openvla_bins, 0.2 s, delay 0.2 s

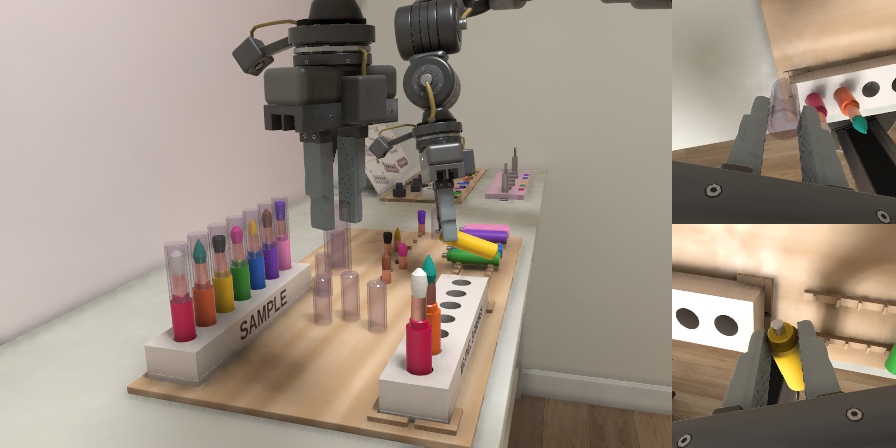R 158 12 843, 11 99 2, 5 -2 100, 22. L 1 -11 515, 3 97 24, 71 -19 68, 23. Base. Camera 315, -4 -97 -24

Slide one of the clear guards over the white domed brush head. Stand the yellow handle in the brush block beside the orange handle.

124 125 109 118 108 146 28 138 129 120 128 128 128 45 128 128 128
